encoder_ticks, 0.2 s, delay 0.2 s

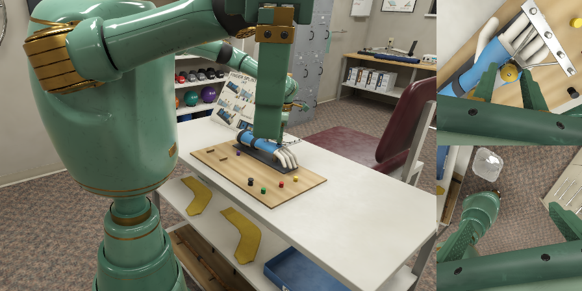R joints 109 -15 68 91 9 153 34, 397 -436 535, 0 0 -100, 0 -100 0, 110. L joints 65 62 -84 82 102 -83 40, 453 438 133, 0 1 -100, -9 -100 -1, 34. Torso joints 442. Base. Camera 397 -725 620, -15 89 -42, 98 18 3
3285,1872,2826,3083,2151,3786,2432,110,2787,2758,1097,2985,3213,1103,2504,34,442,0,0,2048

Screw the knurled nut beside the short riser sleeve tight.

3285,1872,2826,3083,2151,3786,2432,110,2779,2757,1112,2980,3218,1097,2346,8,442,0,0,2048
